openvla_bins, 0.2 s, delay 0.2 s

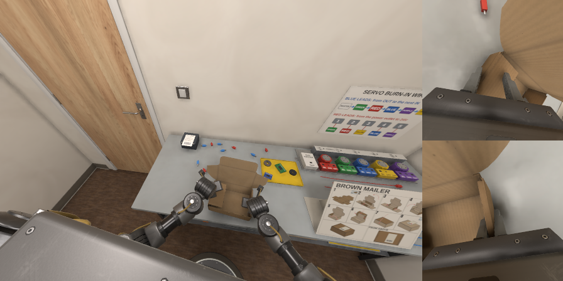R 220 353 793, 11 34 93, 97 18 -18, 8. L 19 271 793, 20 33 92, 94 -32 -10, 46. Base. Camera 1640, 0 -70 -71

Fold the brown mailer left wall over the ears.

128 128 128 128 128 128 0 128 128 128 128 128 128 106 128 128 128
